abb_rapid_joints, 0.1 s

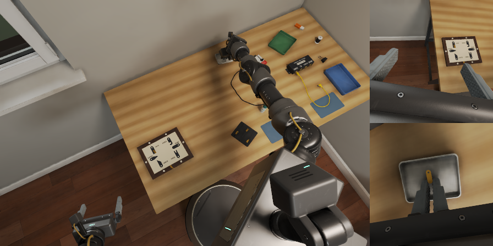R joints 63 45 -133 11 -24 37 -41, 540 -765 27, 25 -20 -95, -63 -78 0, 7. L joints 93 64 -75 131 -61 -5 -66, 509 242 377, 50 -50 -71, -70 -71 0, 110. Torso joints 820. Base. Camera 260 101 1188, 20 -30 -93, -84 -55 -1
T_ROB_R: MoveAbsJ [63.5,44.7,-133.0,11.3,-24.1,36.9,-40.7], vmax, fine, tool0;
T_ROB_R: g_MoveTo 7.5;
T_ROB_L: MoveAbsJ [92.9,63.9,-74.5,131.3,-61.5,-5.5,-65.9], vmax, fine, tool0;
T_ROB_L: g_MoveTo 110.0;
Set_torso [819.9];
Set_base [0.0,0.0,0.0];

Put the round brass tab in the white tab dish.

T_ROB_R: MoveAbsJ [62.2,44.3,-136.7,10.9,-19.4,37.9,-35.2], vmax, fine, tool0;
T_ROB_R: g_MoveTo 6.9;
T_ROB_L: MoveAbsJ [93.0,63.9,-74.5,131.3,-61.5,-5.5,-65.9], vmax, fine, tool0;
Set_base [-0.1,0.0,0.0];
